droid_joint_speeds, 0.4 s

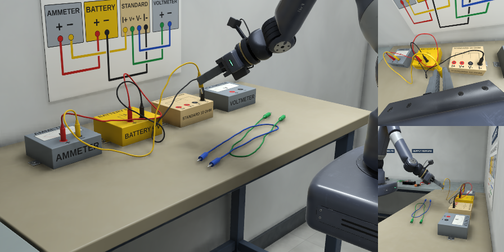R joints 26 47 94 98 38 50, 625 -129 150, 78 29 -55, 35 -94 -1, 10. Torso joints 528. Camera -202 862 472, 63 -71 -33, -75 -66 1

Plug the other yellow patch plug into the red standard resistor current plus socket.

[-0.11, 0.20, -0.02, 0.99, 0.09, -0.69, 1.00, 0.000]
